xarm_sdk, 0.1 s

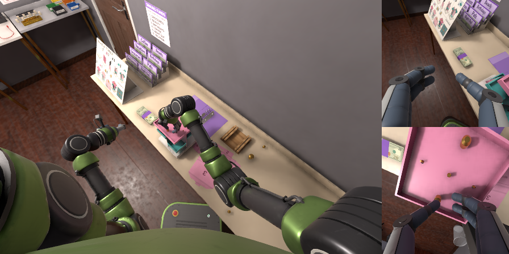R 505 140 237, 2 3 -100, -19 -98 -4, 21, tips 0 -18 144, 12 20 147, -12 20 146. L 459 400 292, 67 24 -70, 34 -94 0, 40, tips 0 29 146, 12 -28 147, -12 -28 147. Base. Camera 95 6 971, 50 4 -86, 7 -100 0
right.set_servo_cartesian([504.6, 140.3, 237.4, -178.0, -0.7, -11.1])
right.set_gripper_position(143)
right.move_thumb(0.0, -18.3, 143.6)
right.move_index(11.5, 20.1, 146.5)
right.move_middle(-11.5, 19.9, 146.4)
left.set_servo_cartesian([459.3, 400.1, 292.2, -179.8, -45.3, 19.7])
left.set_gripper_position(267)
left.move_thumb(0.0, 28.9, 145.5)
left.move_index(11.5, -27.8, 146.6)
left.move_middle(-11.5, -27.9, 146.7)
base.move(0.0, 0.0, 0.0)

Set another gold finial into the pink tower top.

right.set_servo_cartesian([503.2, 135.0, 221.2, -179.9, -0.2, -11.2])
right.set_gripper_position(182)
right.move_thumb(0.0, -24.3, 147.6)
right.move_index(11.5, 20.1, 146.6)
right.move_middle(-11.5, 20.2, 146.5)
left.set_servo_cartesian([460.8, 400.3, 291.9, -179.7, -45.2, 19.6])
left.set_gripper_position(268)
left.move_thumb(0.0, 28.3, 145.5)
left.move_index(11.5, -27.4, 146.5)
left.move_middle(-11.5, -27.4, 146.6)
base.move(0.2, 0.1, 0.0)
